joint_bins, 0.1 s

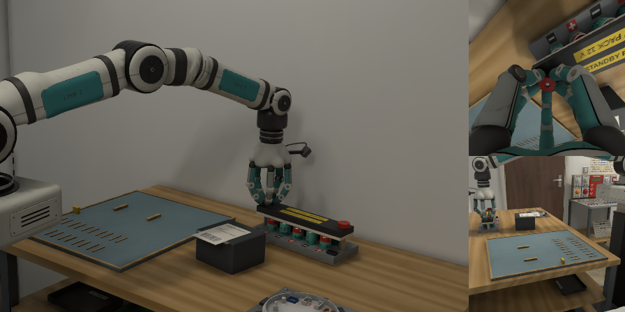R joints 23 68 43 0 69 166, 739 -283 95, 0 0 -100, -99 15 0, 23, tips 0 -19 147, 19 -6 147, 12 16 147, -12 15 147, -18 -6 147. Torso joints 739. Base. Camera -803 -938 644, 87 43 -26, 45 -89 4

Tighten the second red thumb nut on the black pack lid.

128 128 127 128 128 126 33 128 126 129 130 126 129 130 131 129 126 132 130 125 127 129 128 128 128 128
